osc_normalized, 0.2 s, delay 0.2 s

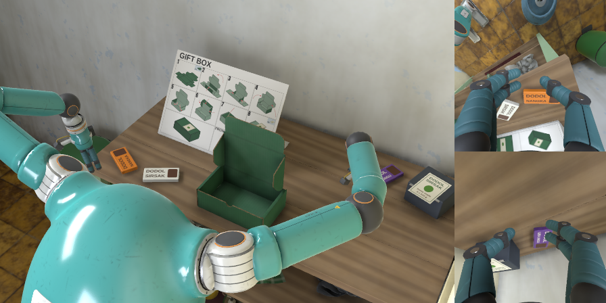R 722 -327 830, 41 -11 -91, 40 91 7, 50, tips 0 -34 146, 12 33 147, -12 32 146. L 367 449 831, 13 -9 -99, 55 83 -1, 30, tips 0 24 145, 12 -23 147, -12 -23 147. Base. Camera -569 -617 2032, 65 40 -65, 52 -85 0

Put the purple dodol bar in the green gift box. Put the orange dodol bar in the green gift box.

[0.000, 0.000, 0.000, 0.000, 0.000, 0.000, 0.21, 0.000, 0.000, 0.000, 0.000, 0.000, 0.000, 0.000, 0.000, 0.000, 0.000, 0.000, 0.000, 0.000, 0.000, 0.000, 0.52, 0.000, 0.000, 0.000, 0.000, 0.000, 0.000, 0.000, 0.000, 0.000, 0.254, -0.038, 0.000]
